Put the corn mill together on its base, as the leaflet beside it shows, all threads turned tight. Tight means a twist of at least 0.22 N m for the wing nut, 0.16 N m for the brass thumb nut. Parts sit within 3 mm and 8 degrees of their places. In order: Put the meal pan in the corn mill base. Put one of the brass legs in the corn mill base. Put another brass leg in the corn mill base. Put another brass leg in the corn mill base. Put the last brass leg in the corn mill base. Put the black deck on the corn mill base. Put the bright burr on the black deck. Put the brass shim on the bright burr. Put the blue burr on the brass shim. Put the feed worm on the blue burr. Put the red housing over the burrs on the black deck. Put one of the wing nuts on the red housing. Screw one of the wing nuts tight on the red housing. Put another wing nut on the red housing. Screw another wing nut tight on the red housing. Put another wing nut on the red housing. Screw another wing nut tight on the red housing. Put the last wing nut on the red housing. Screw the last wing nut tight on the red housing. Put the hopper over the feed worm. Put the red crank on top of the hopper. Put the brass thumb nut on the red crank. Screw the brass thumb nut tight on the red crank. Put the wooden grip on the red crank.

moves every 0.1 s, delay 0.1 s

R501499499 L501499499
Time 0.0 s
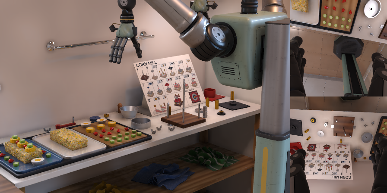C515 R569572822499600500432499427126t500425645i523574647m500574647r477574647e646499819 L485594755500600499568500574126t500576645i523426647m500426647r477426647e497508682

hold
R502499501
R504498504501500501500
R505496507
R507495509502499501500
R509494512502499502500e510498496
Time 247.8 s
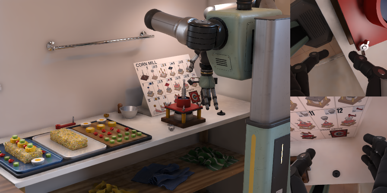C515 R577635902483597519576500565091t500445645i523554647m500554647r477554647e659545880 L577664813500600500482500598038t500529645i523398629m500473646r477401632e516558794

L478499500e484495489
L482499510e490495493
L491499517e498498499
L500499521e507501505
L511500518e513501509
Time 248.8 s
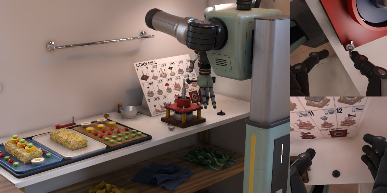C515 R577635902483597519576500565091t500445645i523554647m500554647r477554647e659545879 L577664819500600500482500598041t500532646i523398629m500473646r477401632e517557794

L490500479t500497499
L481500486t500496499
L478499498t500496499
L479499508500499500500t500496499
L487500517
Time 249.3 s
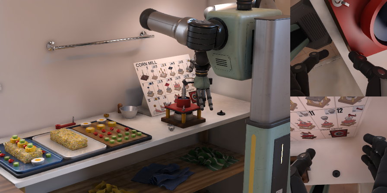C515 R577634902483597519576500565091t500445645i523554647m500554647r477554647e659545879 L570664813500600500482500598037t500528645i523398629m500473646r477401632e510557790

L497500522
L509499520t500503501
L518499513
L523499501t500505501
L523500490
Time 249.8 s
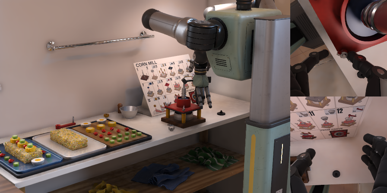C515 R577635902483597519576500565091t500445645i523554647m500554647r477554647e659545879 L572664822500600500481500598037t500528645i523398629m500473646r477401632e513557792

L514500481
L504499476t500499500e497498498
L491499478
L482499485t500496500
L478499496
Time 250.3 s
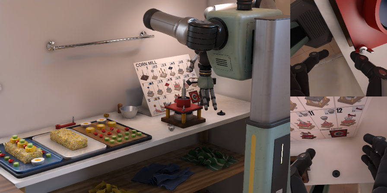C515 R577634902483597519576500565091t500445645i523554647m500554647r477554647e659545879 L575664813500600500481500598041t500532645i523398629m500473646r477401632e514557793

L478500507t500496499
L485500517t500498500
L496499522
L508499520t500502500
L517500515t500504500
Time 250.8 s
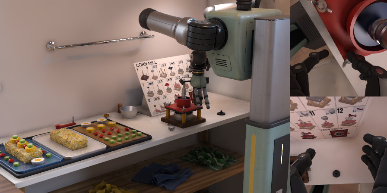C515 R577635902483597519576500565091t500445645i523554647m500554647r477554647e659545879 L568664819500600500481500598033t500524644i523398629m500473646r477401632e510557790

L522500503t500505501
L523499491t500504501
L516499481
L506499476
L493499478
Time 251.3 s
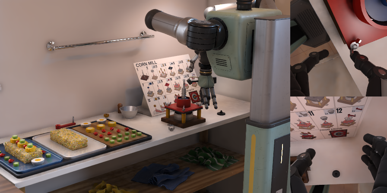C515 R577635902483597519576500565091t500445645i523554647m500554647r477554647e659545879 L578664817500600500481500598041t500532646i523398629m500473646r477401632e516558794

L483500484t500497499
L478500495t500496499
L477499506t500496499e488494491
L485499516
L495500522500498500500
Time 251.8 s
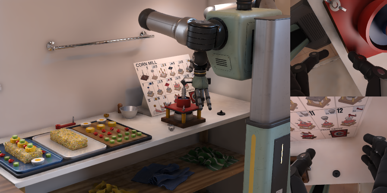C515 R577634902483597519576500565091t500445645i523554647m500554647r477554647e659545879 L569664814500600500482500598036t500527644i523398629m500473646r477401632e509557790

L509500521500490500500
L521499517500481500500t500503501
L529499507500473500500t500504501
L531499497501467500500t500504501
L525499489501464500500e512509508
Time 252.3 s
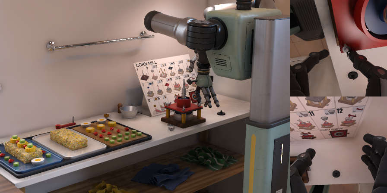C515 R577635902483597519576500565091t500445645i523554647m500554647r477554647e659545879 L577664822500600500451500587039t500530645i523398629m500473646r477401632e516560794

L515499484500463499500e507498503
L501500485500463499500t500498499e496497498
L489500490500463500500t500497499
L483499502501463502500e495495497
L481501513501463504500t500499500e503490501
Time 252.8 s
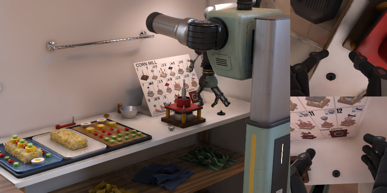C515 R577634902483597519576500565091t500445645i523554647m500554647r477554647e659545879 L579664817500600501406499535037t500528644i523398629m500473646r477401632e517561795

L488501524502463505500
L496501527503466506500t500502501
L499501514502479507500t500503501e522498510
L499502502502492508500e522493509
L500501498
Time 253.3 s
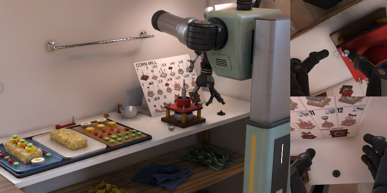C515 R577635902483597519576500565091t500445645i523554647m500554647r477554647e659545879 L574665825486599501403486481039t500530645i523398629m500473646r477401632e527559799

hold
L500499498501501500500
Lt500498500
hold
L500499499t500499500m500501500r500497497
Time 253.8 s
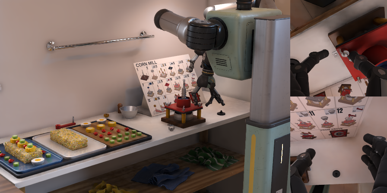C515 R577635902483597519576500565091t500445645i523554647m500554647r477554647e659545880 L575665825485599502403485481039t500530645i523398629m500473646r477401632e527558799

L499499499m500505500
L498499498m500508500
L497498498m500511500
L497498498500501500500t500496499m500502499
L497498498t500490498i500503503m500507497r500498498
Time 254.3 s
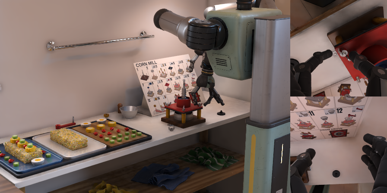C515 R577635902483597519576500565091t500445645i523554647m500554647r477554647e659545880 L574665825485599502403485482030t500529645i523398629m500482646r477401633e526558799

L497499498499502500500t500498500i500499500m500501500r500496496
L497499498499503500500t500497500m500502501
L498498498500504500500t500502501m500501502
L498498498500505500500t500497500m500502500r500496496
L498499498499506500500t500492498i500502501m500510496r500498498
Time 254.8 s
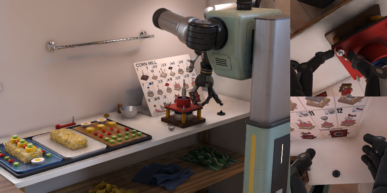C515 R577635902483597519576500565091t500445645i523554647m500554647r477554647e659545880 L572664825485599502402485488022t500525645i523398630m500485646r477402633e525557798

L498499498498511501500t500497500i500499499m500501500r500495496
L499499499498516501500t500496500
L500499499497518500500t500498500m500503500r500495496
L500499499497518500500t500493498i500501500m500512495r500501500
L500500499498518501500t500489496i500504504m500519491r500505504
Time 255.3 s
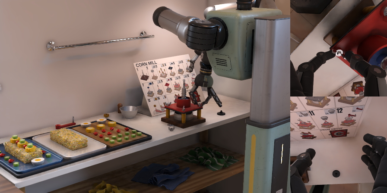C515 R577635902483597519576500565091t500445645i523554647m500554647r477554647e659545880 L572664825485599501402485514016t500521645i523400631m500487646r477399630e525556798

L500500499498518501500i500507505m500518492r500506505
L500499499497518500500t500489496i500506504m500518492r500506505e503493500
L499499499497518500500t500489496i500507505m500517493r500506505
L499499499497518500500i500507504r500507505
L500499499498518501500i500507504
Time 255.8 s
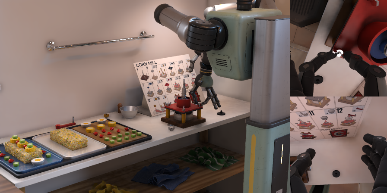C515 R577635902483597519576500565091t500445645i523554647m500554647r477554647e659545879 L572664825485599501413486546013t500519644i523410639m500489645r477407637e527553798

L500499499498514501500
L500499500499509500500i500506503r500503502
L500499500499507500500
L500499499499506500500i500505503r500502501
L500500499499506500500i500504502
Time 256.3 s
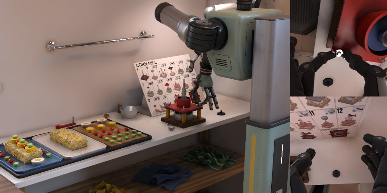C515 R577635902483597519576500565091t500445645i523554647m500554647r477554647e659545879 L572664824485599501424487564013t500519644i523419644m500489646r477413641e528551798

L500500499499507501500
L500499499499507501500i500501500r500502501
L500499499499506500500
L500499499500506500500i500501500r500503502
L500499499500507500500
